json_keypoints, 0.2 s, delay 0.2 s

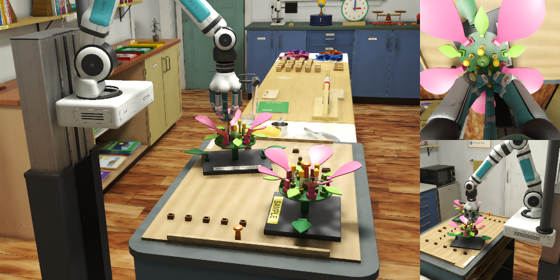R 451 103 180, 0 0 -100, -82 -57 0, 7, tips 0 -12 146, 11 -4 147, 7 9 146, -7 9 147, -11 -4 146. Base. Camera 770 -1396 634, -23 92 -33, 97 23 -3
{"arm": {"points": [450.7, 103.0, 299.6, 462.0, 110.4, 179.6, 439.7, 95.1, 179.6], "thumb": [0.0, -11.9, 146.0], "index": [11.2, -3.5, 146.9], "middle": [6.7, 9.2, 146.4], "ring": [-6.7, 9.0, 146.8], "little": [-11.0, -3.8, 146.3]}, "base": [0.0, 0.0, 0.000]}

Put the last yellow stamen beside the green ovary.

{"arm": {"points": [448.8, 102.2, 290.7, 457.1, 107.5, 170.7, 440.6, 96.2, 170.8], "thumb": [0.0, -1.7, 139.9], "index": [-5.0, 1.5, 136.6], "middle": [-2.7, -3.7, 136.4], "ring": [3.3, -4.0, 136.8], "little": [3.9, 1.3, 136.4]}, "base": [-0.2, -0.2, 0.000]}
